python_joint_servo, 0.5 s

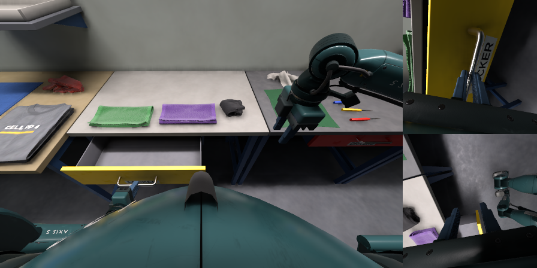R joints 88 60 -80 123 -87 98 -26, 377 -230 994, 1 0 -100, -100 1 -1, 40. L joints 26 62 -103 113 -51 -67 34, 329 276 703, 87 0 -49, -49 -1 -87, 12. Torso joints 387. Base. Head 0 50. Camera 107 0 1310, 64 0 -77, 0 -100 0
right.servo_j([1.543, 1.040, -1.395, 2.145, -1.510, 1.704, -0.455])
right.gripper.move(0.040)
left.servo_j([0.454, 1.076, -1.794, 1.965, -0.882, -1.176, 0.598])
left.gripper.move(0.012)
torso.move(0.387)
base.move(0.000, 0.000, 0.000)
head.move(-0.001, 0.872)

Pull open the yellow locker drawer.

right.servo_j([1.543, 1.041, -1.394, 2.146, -1.510, 1.704, -0.454])
left.servo_j([0.424, 1.085, -1.805, 1.979, -0.913, -1.204, 0.608])
left.gripper.move(0.000)
